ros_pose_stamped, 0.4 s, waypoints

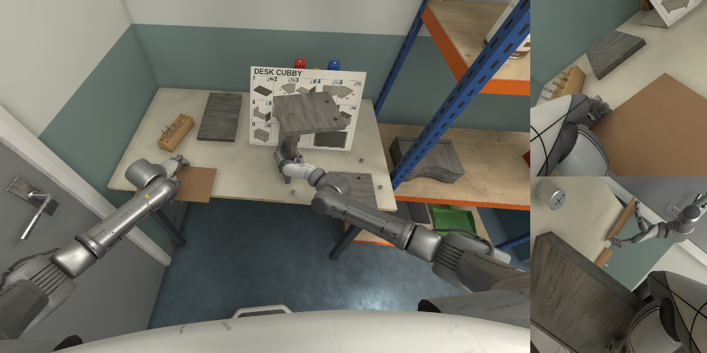R 677 -129 928, 100 8 -1, -8 100 -1, 11, tips 16 34 134, 25 61 135, 7 61 135, -11 61 131. L 649 268 801, -1 0 -100, -98 18 1, 104, tips 6 35 118, 25 -131 122, 7 -134 120, -11 -130 121. Base. Head -5 56. Camera 124 -7 1585, 56 -5 -83, -9 -100 0
right_pose: {position: {x: 0.6773, y: -0.1293, z: 0.9285}, orientation: {x: -0.030, y: 0.708, z: 0.027, w: 0.705}}
right_gripper: {position: 0.0111}
right_thumb: {thumb_x: 0.0158, thumb_y: 0.0336, thumb_z: 0.1339}
right_index: {index_x: 0.0251, index_y: 0.0607, index_z: 0.1353}
right_middle: {middle_x: 0.0067, middle_y: 0.0610, middle_z: 0.1351}
right_ring: {ring_x: -0.0112, ring_y: 0.0605, ring_z: 0.1312}
left_pose: {position: {x: 0.6495, y: 0.2684, z: 0.8011}, orientation: {x: 0.641, y: -0.768, z: -0.003, w: 0.006}}
left_gripper: {position: 0.1037}
left_thumb: {thumb_x: 0.0061, thumb_y: 0.0353, thumb_z: 0.1176}
left_index: {index_x: 0.0253, index_y: -0.1309, index_z: 0.1224}
left_middle: {middle_x: 0.0073, middle_y: -0.1336, middle_z: 0.1201}
left_ring: {ring_x: -0.0108, ring_y: -0.1296, ring_z: 0.1207}
base: {forward: 0.0000, left: 0.0000, turn_left: 0.000}
head: {pan: -0.089, tilt: 0.976}

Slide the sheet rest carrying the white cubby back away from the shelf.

right_pose: {position: {x: 0.6774, y: -0.1285, z: 0.9277}, orientation: {x: -0.030, y: 0.709, z: 0.027, w: 0.704}}
right_gripper: {position: 0.0005}
right_thumb: {thumb_x: 0.0178, thumb_y: 0.0896, thumb_z: 0.0979}
right_index: {index_x: 0.0182, index_y: 0.0267, index_z: 0.1144}
right_middle: {middle_x: 0.0056, middle_y: 0.0461, middle_z: 0.1273}
right_ring: {ring_x: -0.0111, ring_y: 0.0506, ring_z: 0.1274}
left_pose: {position: {x: 0.6480, y: 0.3030, z: 0.7972}, orientation: {x: 0.642, y: -0.766, z: -0.007, w: 0.009}}
left_thumb: {thumb_x: 0.0051, thumb_y: 0.0314, thumb_z: 0.1199}
left_index: {index_x: 0.0244, index_y: -0.1279, index_z: 0.1239}
left_middle: {middle_x: 0.0068, middle_y: -0.1317, middle_z: 0.1207}
left_ring: {ring_x: -0.0108, ring_y: -0.1272, ring_z: 0.1217}
base: {forward: 0.0002, left: 0.0000, turn_left: 0.000}
